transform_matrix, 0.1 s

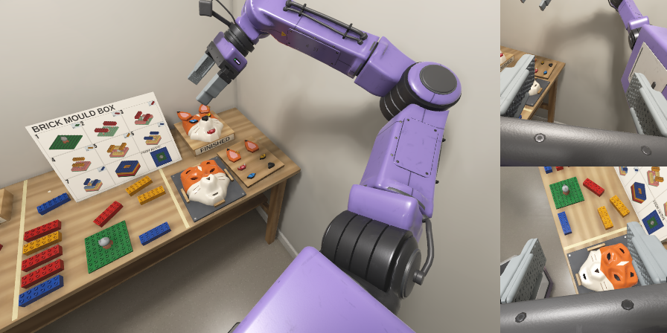R 533 -306 448, 33 67 -66, 92 -39 7, 84. L 330 258 508, 0 -100 -7, -100 0 -1, 94. Base. Head -45 48. Camera 106 -55 700, 48 -47 -74, -70 -71 0
right matrix: 0.211 0.919 0.334 0.533 0.634 -0.389 0.669 -0.306 0.744 0.071 -0.664 0.448; gripper: 0.084
left matrix: -0.011 -1.000 -0.001 0.330 -0.070 0.001 -0.998 0.258 0.997 -0.011 -0.070 0.508; gripper: 0.094
base: 0.000 0.000 0.000
head: -0.779 0.837

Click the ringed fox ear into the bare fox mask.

right matrix: 0.318 0.842 0.436 0.564 0.585 -0.536 0.609 -0.361 0.746 0.061 -0.663 0.413
left matrix: -0.011 -1.000 -0.001 0.330 -0.070 0.002 -0.998 0.259 0.997 -0.011 -0.070 0.508
